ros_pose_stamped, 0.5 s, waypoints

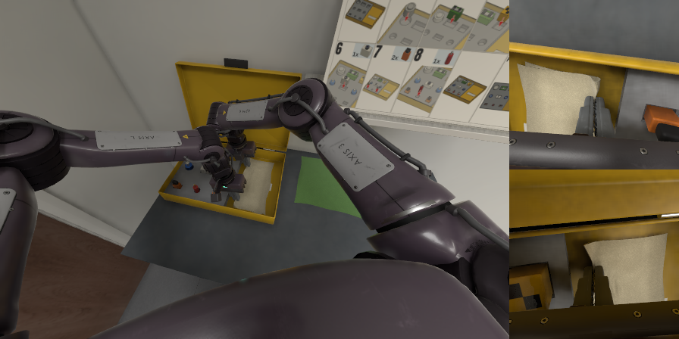R 600 -113 24, -2 -22 -97, -47 -86 21, 2. L 448 -34 25, -9 -18 -98, 45 87 -21, 2. Base. Head -15 52. Camera 129 -20 598, 59 -16 -79, -26 -97 0
right_pose: {position: {x: 0.5997, y: -0.1134, z: 0.0235}, orientation: {x: 0.964, y: -0.241, z: 0.017, w: 0.111}}
right_gripper: {position: 0.0020}
left_pose: {position: {x: 0.4482, y: -0.0339, z: 0.0245}, orientation: {x: -0.236, y: -0.966, z: 0.101, w: 0.024}}
left_gripper: {position: 0.0020}
base: {forward: 0.0000, left: 0.0000, turn_left: 0.000}
head: {pan: -0.263, tilt: 0.906}

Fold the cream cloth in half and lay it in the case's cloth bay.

right_pose: {position: {x: 0.5992, y: -0.1153, z: 0.0235}, orientation: {x: 0.964, y: -0.241, z: 0.017, w: 0.111}}
right_gripper: {position: 0.0220}
left_pose: {position: {x: 0.4486, y: -0.0345, z: 0.0247}, orientation: {x: -0.236, y: -0.966, z: 0.100, w: 0.025}}
left_gripper: {position: 0.0220}
head: {pan: -0.261, tilt: 0.907}
